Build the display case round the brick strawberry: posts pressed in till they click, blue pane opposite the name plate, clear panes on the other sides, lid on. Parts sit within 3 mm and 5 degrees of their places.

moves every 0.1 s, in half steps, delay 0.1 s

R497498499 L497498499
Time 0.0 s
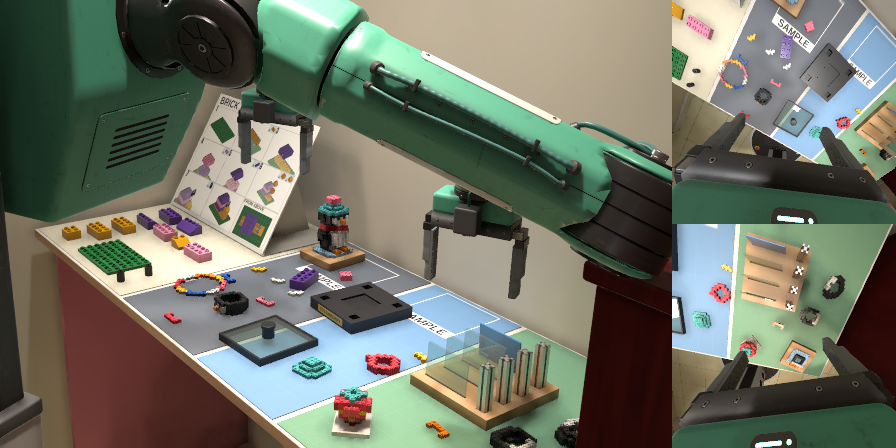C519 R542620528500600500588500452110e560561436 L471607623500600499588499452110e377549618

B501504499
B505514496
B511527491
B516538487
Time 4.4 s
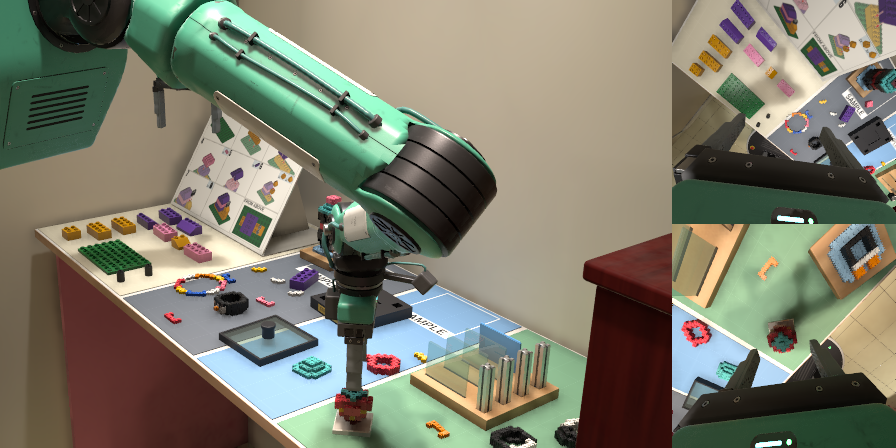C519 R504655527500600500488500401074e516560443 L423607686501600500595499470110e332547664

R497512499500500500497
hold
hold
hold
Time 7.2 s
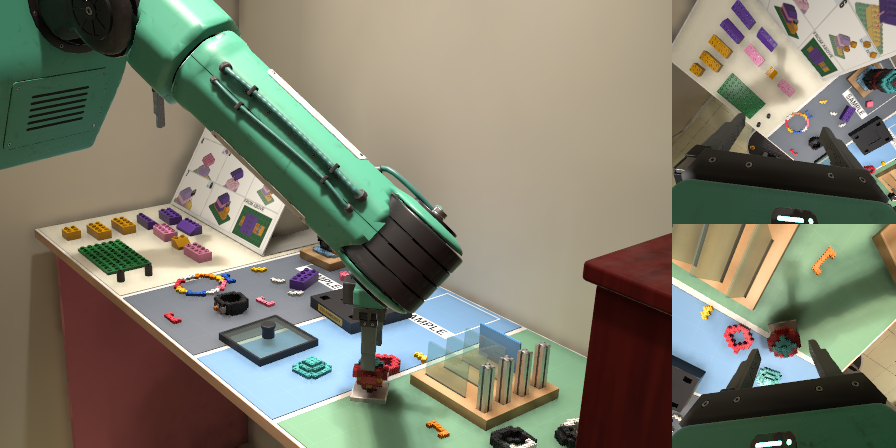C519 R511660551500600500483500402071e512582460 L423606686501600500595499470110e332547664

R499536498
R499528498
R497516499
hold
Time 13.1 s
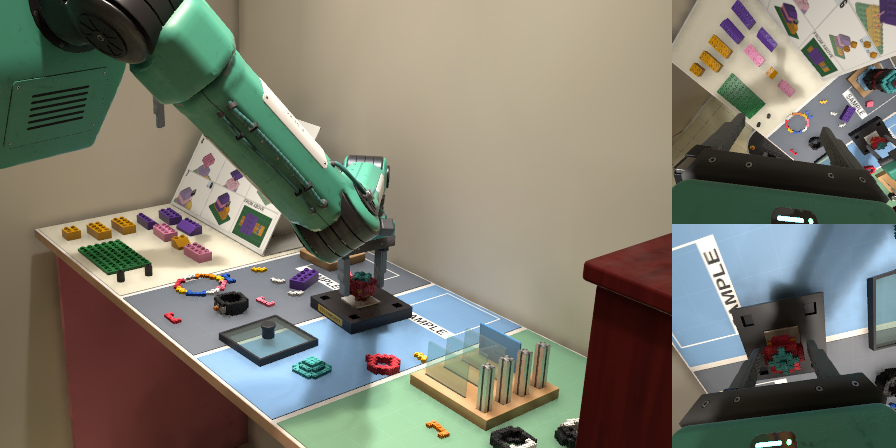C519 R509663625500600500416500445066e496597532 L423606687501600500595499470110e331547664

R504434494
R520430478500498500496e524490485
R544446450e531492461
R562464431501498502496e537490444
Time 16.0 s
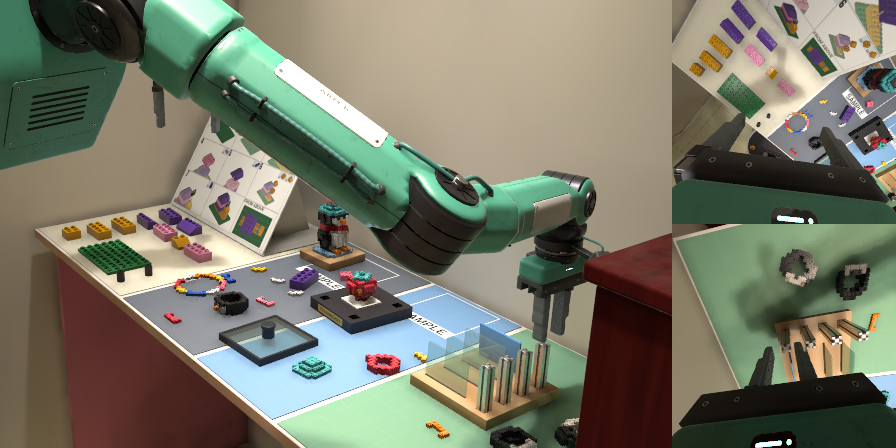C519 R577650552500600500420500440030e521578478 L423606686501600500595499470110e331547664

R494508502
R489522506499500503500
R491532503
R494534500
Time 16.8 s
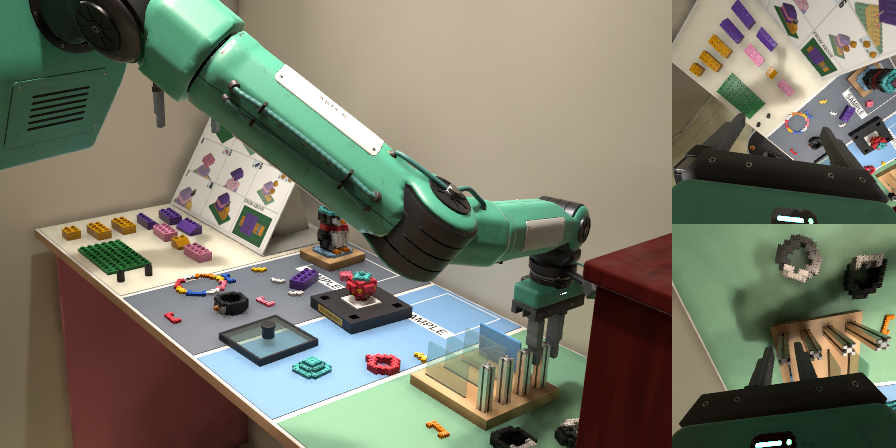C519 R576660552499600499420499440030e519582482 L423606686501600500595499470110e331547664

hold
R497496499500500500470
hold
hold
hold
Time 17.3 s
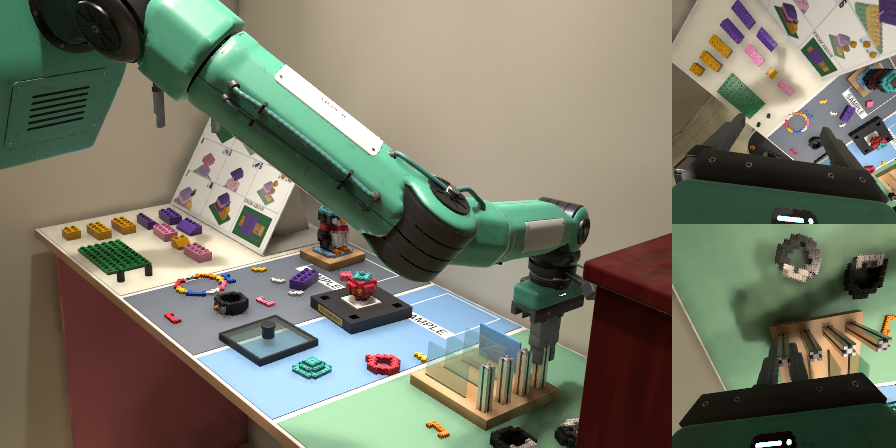C519 R576660552499600499420499440016e519582482 L423606686501600500595499470110e331547664

R497494499
R498480501
R498460501e502494495
R497434503e507486489
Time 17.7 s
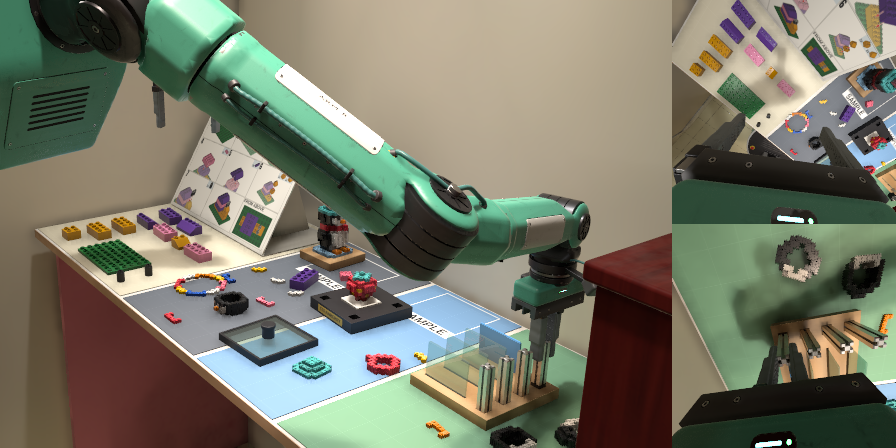C519 R576658553499600500420499440016e519582481 L423606686501600500595499470110e331547664

R492416507e512478487
R479410525e515478499
R465416544500500500500e510488516
R452438566500502500500
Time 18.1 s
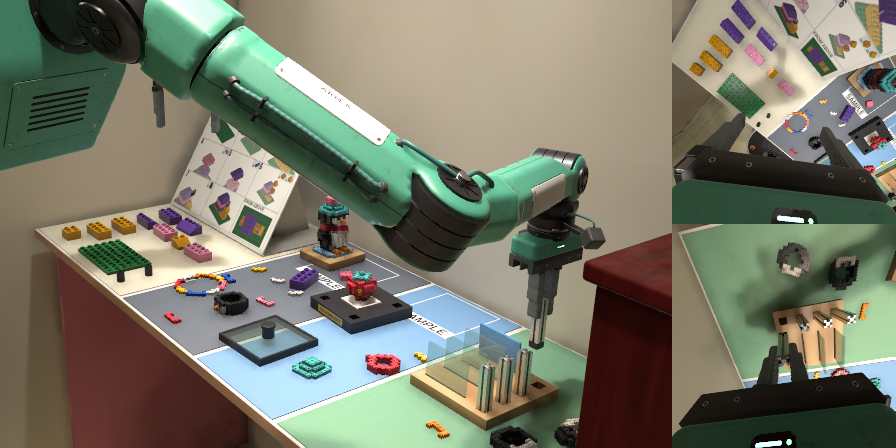C519 R573640556499600500420499440016e522577478 L423606686501600500595499470110e331547664

R441462579
R435484585500502500500
R436496587
R433506586500502500500e484530574
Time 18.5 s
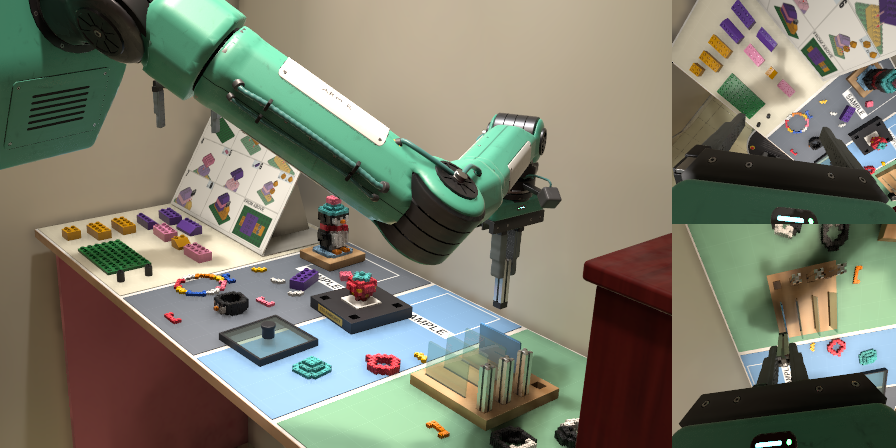C519 R560634574499600499419499441016e522579487 L423606686501600500595499470110e331547664

R435508585e478530576
R435510585502502499500e478526576
R435510585502504499500e476520576
R435512585e473518580
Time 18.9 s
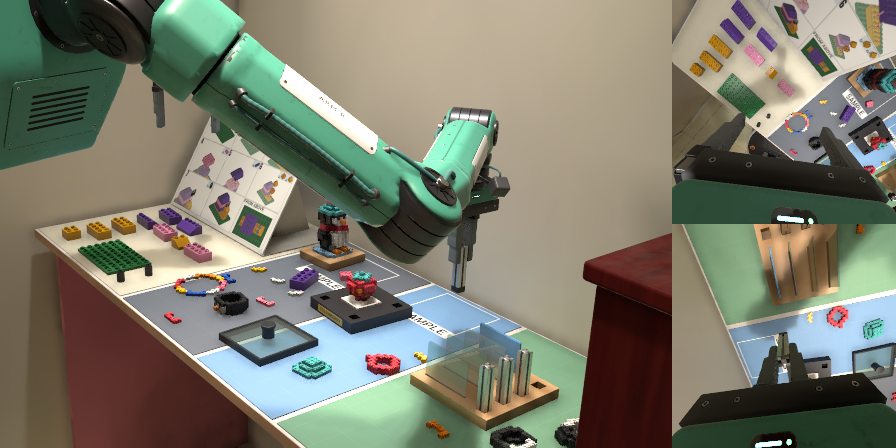C519 R546636593500600500418500442016e518585502 L423606686501600500595499470110e331547664

R436514582500502500500e472514582
R440520577e470512577
R447524570e468510571
R454530557502502499500
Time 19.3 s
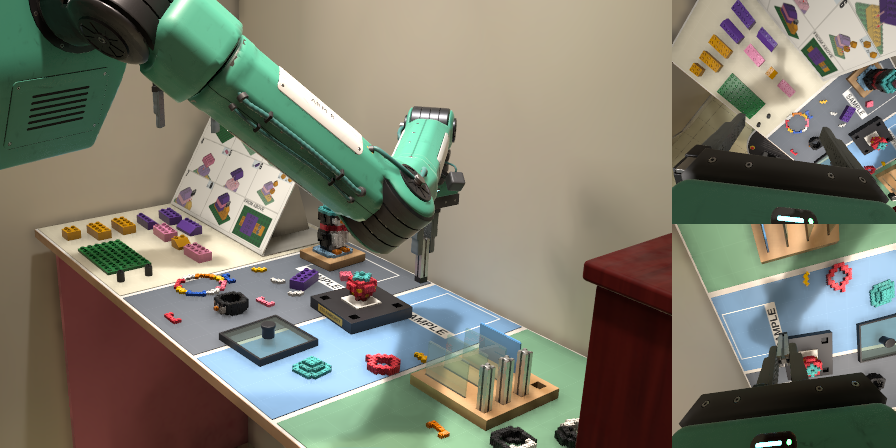C519 R533640611500600499417499444016e512588518 L423606687501600500595499470110e331547664

R465534544
R477538530
R485538516
R491532505
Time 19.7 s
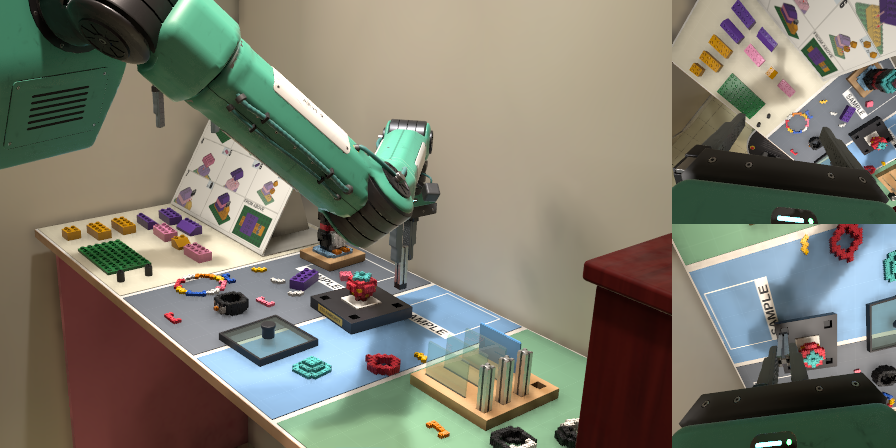C519 R526648621500600500417500445016e506590528 L423606687501600500595499470110e331547664

R497524499
hold
R499502498
hold
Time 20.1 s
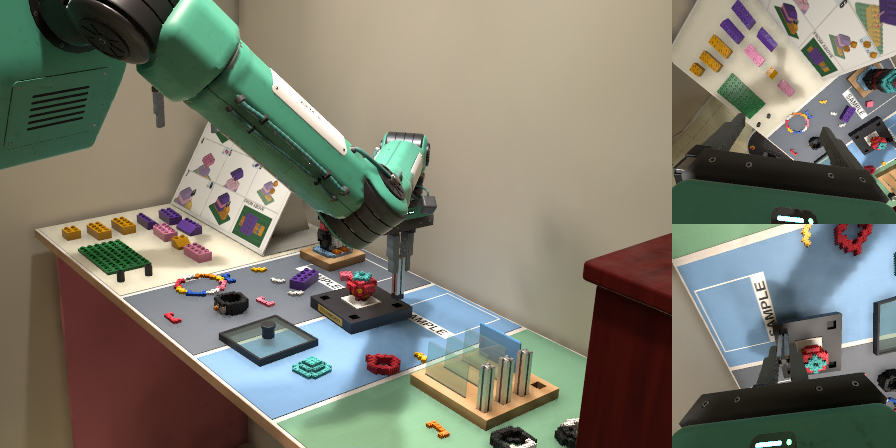C519 R525653621500600500417500444016e504591529 L423606687501600500595499470110e331547664

hold
R501506496499502503500
R501516496
R499520498
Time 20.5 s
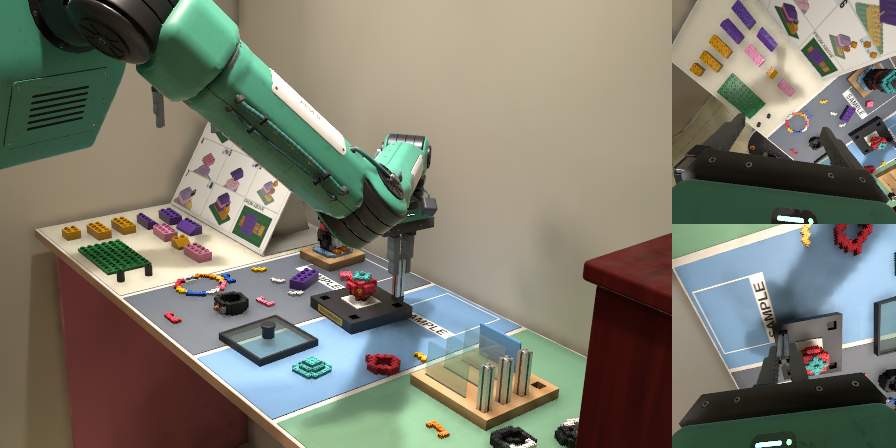C519 R526654621499600499416499445016e504591530 L423606687501600500595499470110e331547664

R499520498
R499520496
R499524496
R499526496
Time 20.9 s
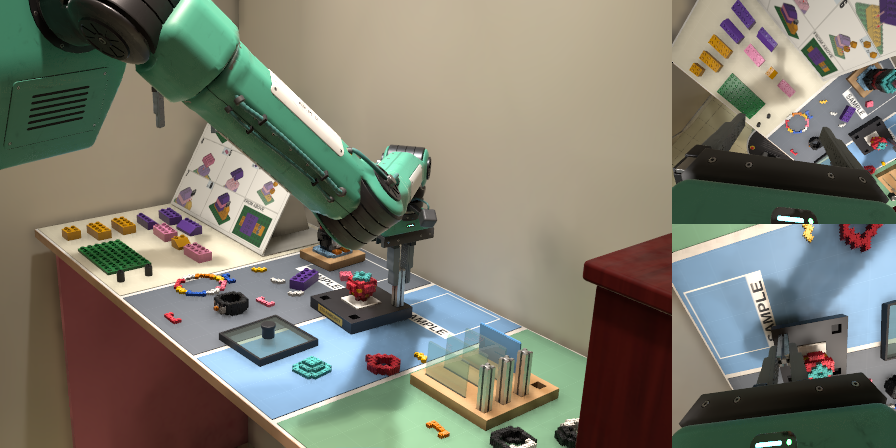C519 R526659621499600500416499445016e503592531 L423606687501600500595499470110e331547664

R499534496
R499536496
hold
hold
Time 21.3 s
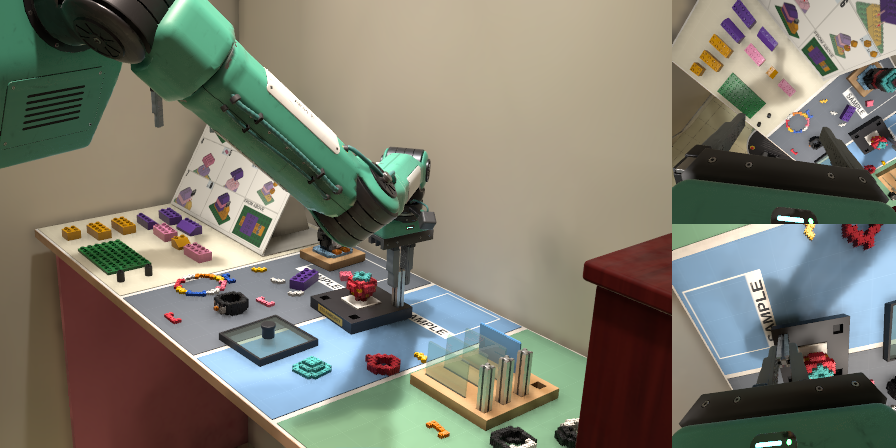C519 R526660621499600500416500445016e503592532 L422606686501600500595499470110e332547664

hold
R500516494
R500506494e492506503
R500498494
R498492494
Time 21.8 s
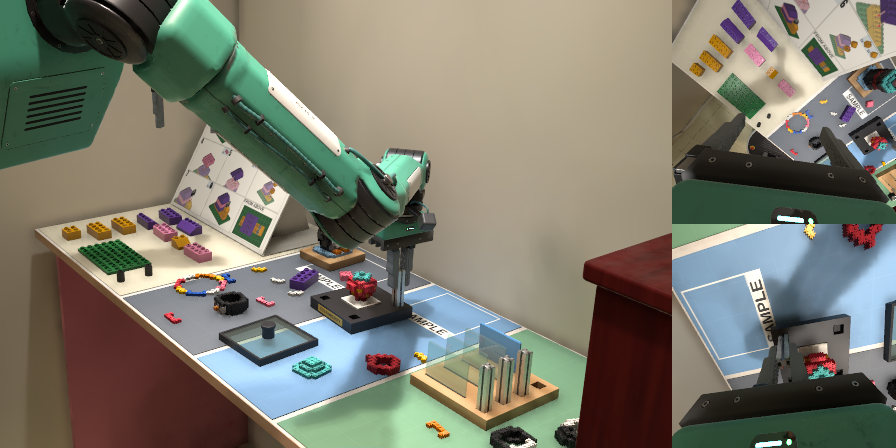C519 R526660621499600500416499445016e502593531 L423607687501600500595499470110e332547664

R499490496
hold
hold
hold
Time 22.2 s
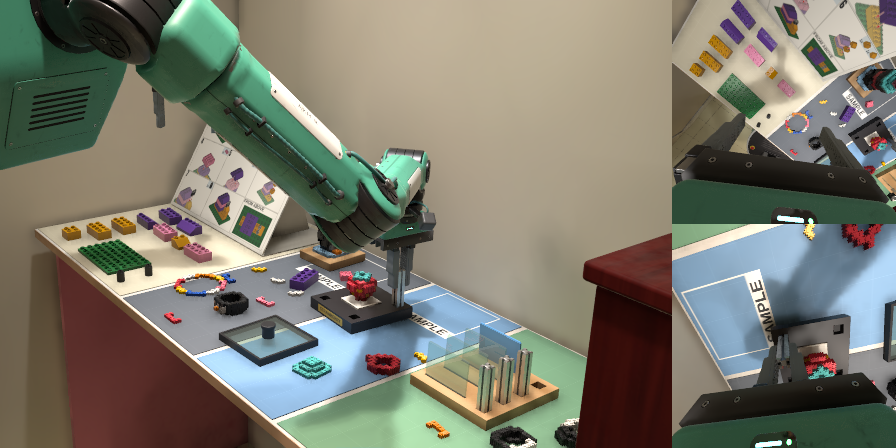C519 R526660621499600500416499445016e502593531 L423606687501600500595499470110e331547664

R499492498
hold
R499498498
R499502498501500502515
hold
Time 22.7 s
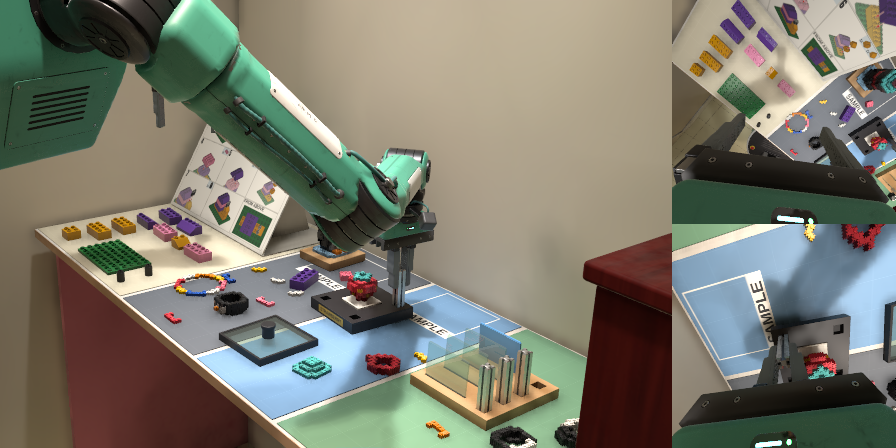C519 R526660621499600500416499445016e502593531 L423606686501600500595499470110e331547664

R497500497
hold
R499498496
R499480498
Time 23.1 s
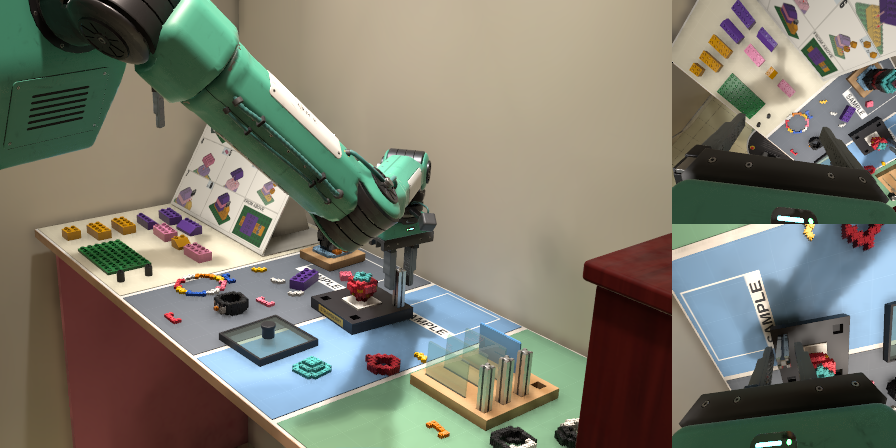C519 R526660621499600500416499445031e502593531 L423606687501600500595499470110e331547664

R501458496
R505438490
R513426476
R528440447e528492458
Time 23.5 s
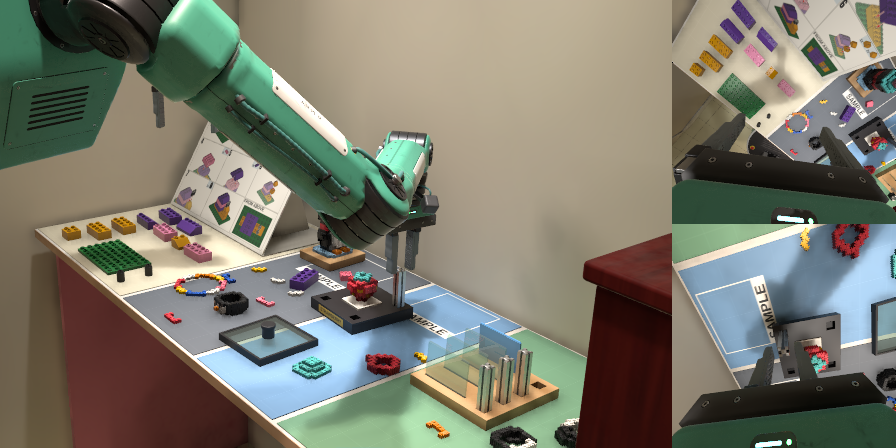C519 R526652620499600500416499445031e505591529 L423606687501600500595499470110e331547664

R543464419500498500500e529496434
R552482403e530496423
R553490400500498500500
R551494401498496501500
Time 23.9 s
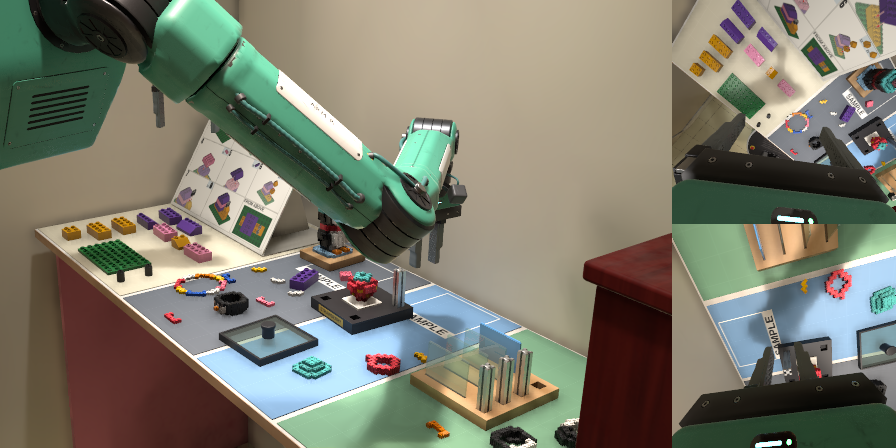C519 R536643602499600500417499444031e512590514 L423606686501600500595499470110e331547664

R552496403
R551496405500498500500e515484424
R551496405e512484426
R550496403500498500500e512478428
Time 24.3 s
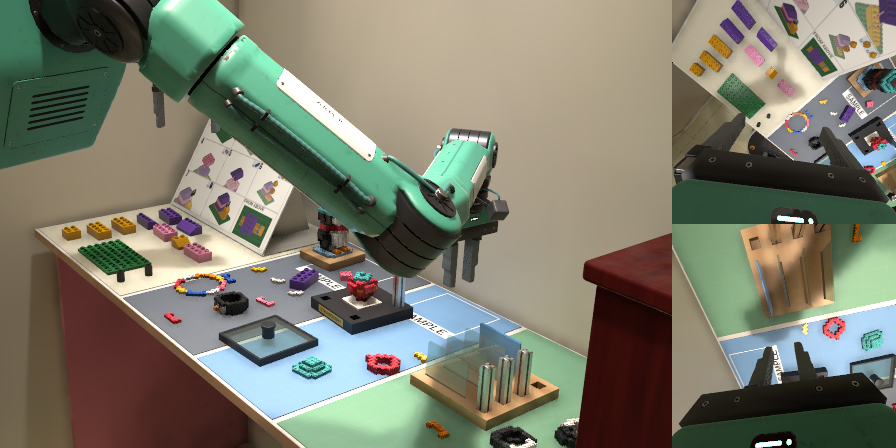C519 R548642581499600500418499443031e517586495 L423606686501600500595499470110e331547664

R552498403500496500500e513474429
R548500408e509474437
R544502416500498500500
R539506426
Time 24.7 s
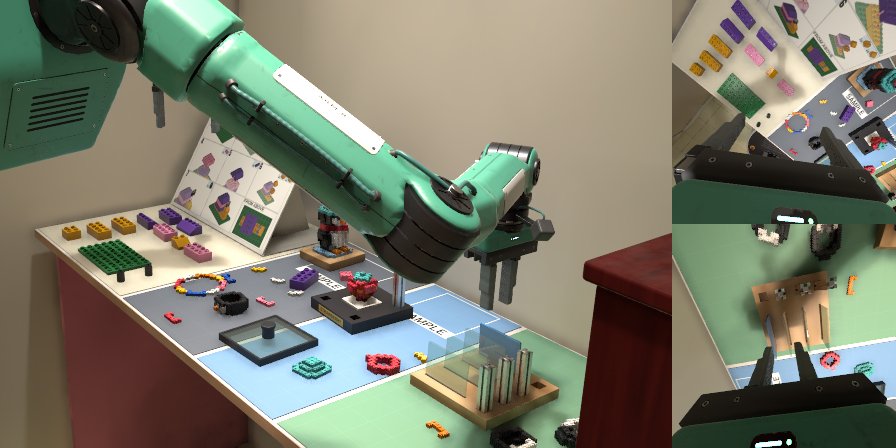C519 R560643560499600500419499441031e519581478 L423606686501600500595499470110e331547664

R533510437
R525516451499498498500
R518520462
R507524478
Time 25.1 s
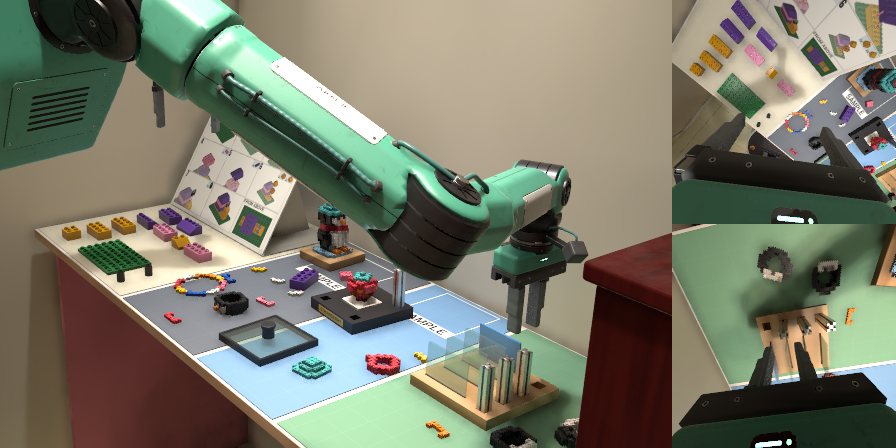C519 R567646548499600500420499440031e520576468 L423606686501600500595499470110e331547664

R500522494
R497512499
R497500499500500500500
hold
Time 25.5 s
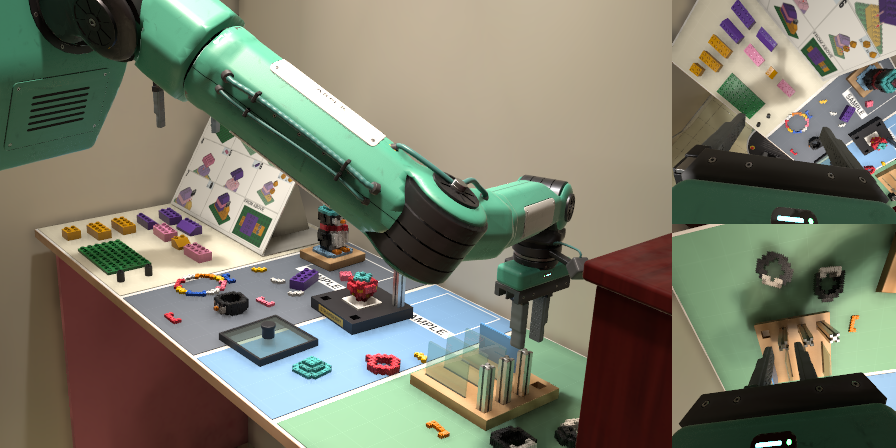C519 R568650546499600500420499440031e519577468 L423606686501600500595499470110e331547664

R496498499
hold
R498498501
R498504501
R496516501
R496528501
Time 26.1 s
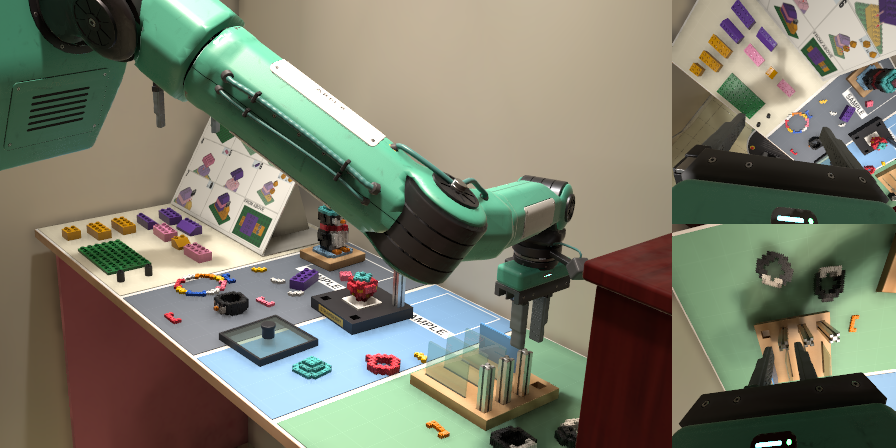C519 R568651546499600500420499440031e519577468 L423606686501600500595499470110e331547664

R498534501
R497532499
R497528499e489520517
R497518499
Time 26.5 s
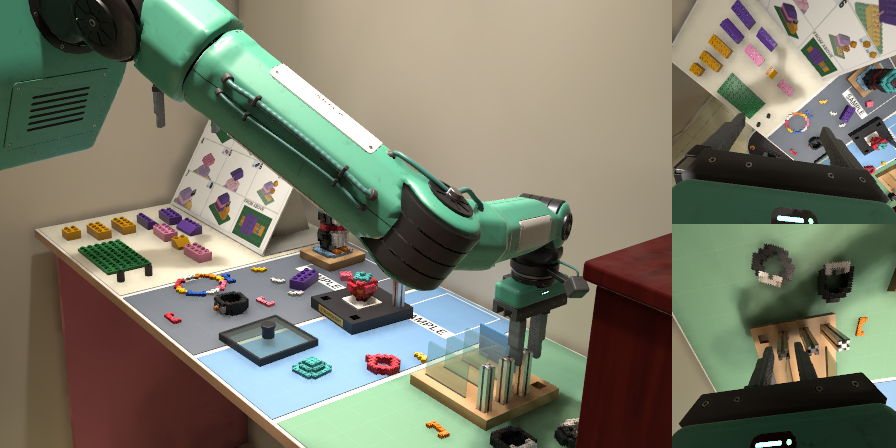C519 R568658546499600500420499440031e518580470 L423606686501600500595499470110e331547664

R497506499
hold
hold
R497498499500500500470
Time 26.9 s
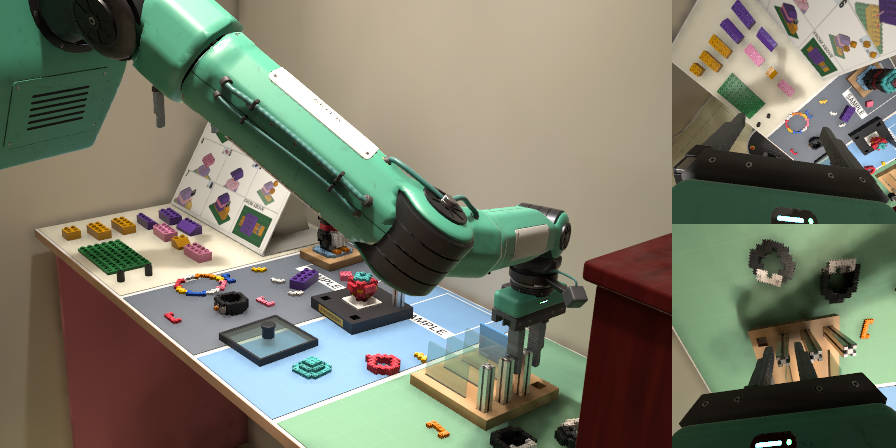C519 R567661546499600500420499440031e517582471 L423606686501600500595499470110e331547664

hold
hold
hold
R497486499
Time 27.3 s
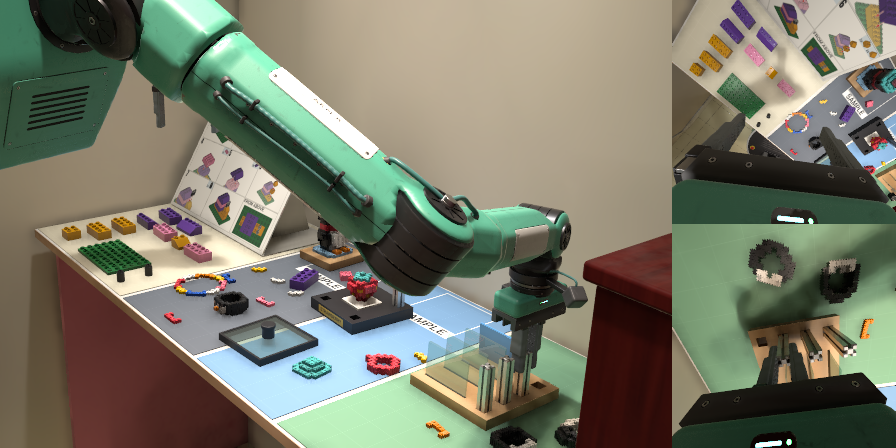C519 R567661546499600500420499440016e517582471 L423606686501600500595499470110e331547664

R498468501
R497444503
R494422506
R485410522
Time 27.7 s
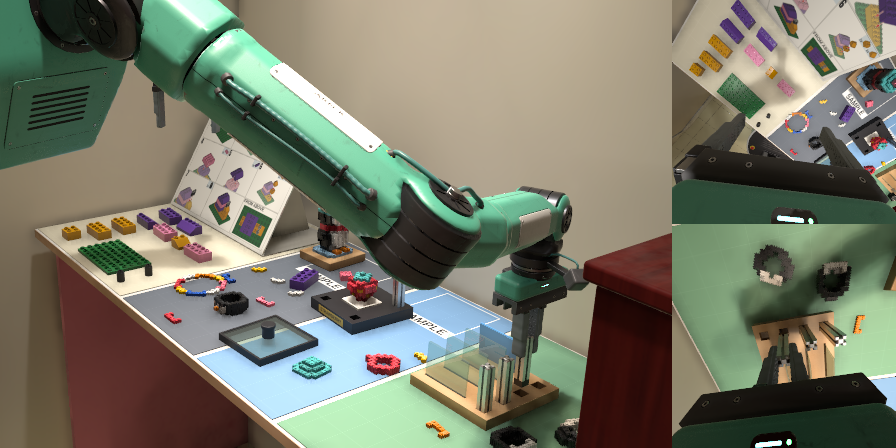C519 R567652547499600500420499440016e518579470 L423606686501600500595499470110e331547664

R473412544
R460428567500502500500e508508540
R451450581e502524559
R445470590500502500500
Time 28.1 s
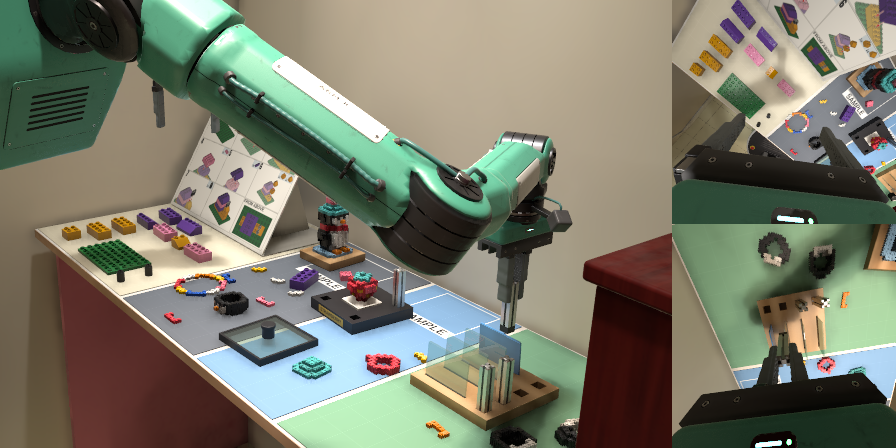C519 R561636558499600500420500440016e521576472 L423606686501600500595499470110e331547664

R442484593
R443494595
R443496595500502500500
R443498595e481528590
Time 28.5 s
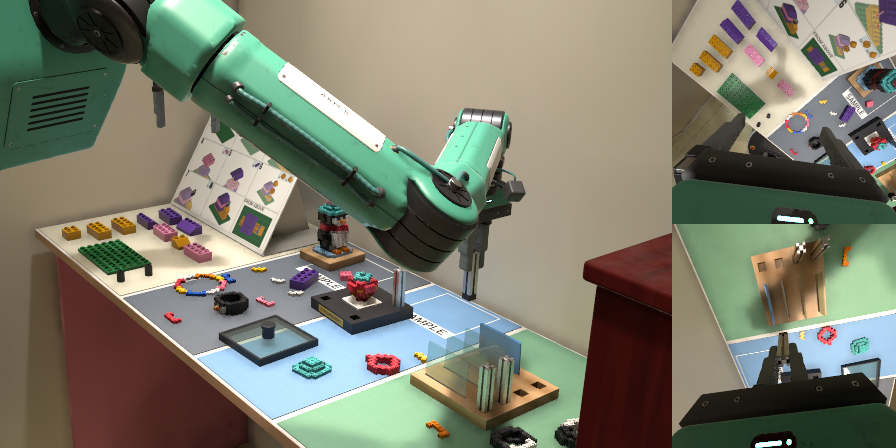C519 R549633579499600500419499441016e520582488 L423606686501600500595499470110e331547664

R442500593502502499500e477526591
R442500593e477518591
R444498592500502500500e476510594
R445498594e473506597
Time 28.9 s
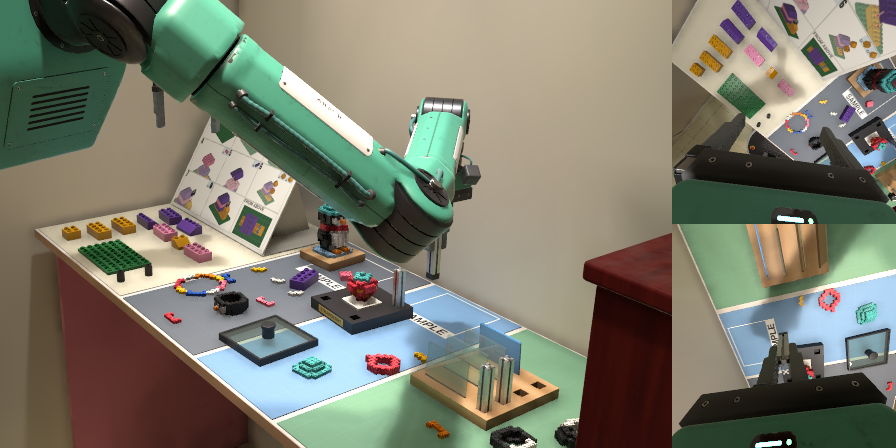C519 R536633600500600500418499442016e516587506 L423606686501600500595499470110e331547664

R444500592502502499500e470504594
R442502593502502499500
R442508593
R446516587502502499500
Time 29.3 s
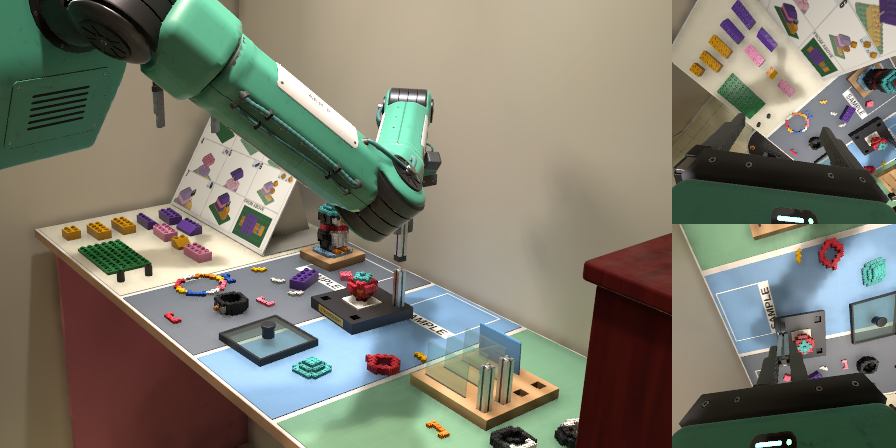C519 R524633621500600500417499444016e510587526 L423606687501600500595499470110e331547664

R452528579
R462538565
R470548547500502500500e455498559
R480552528
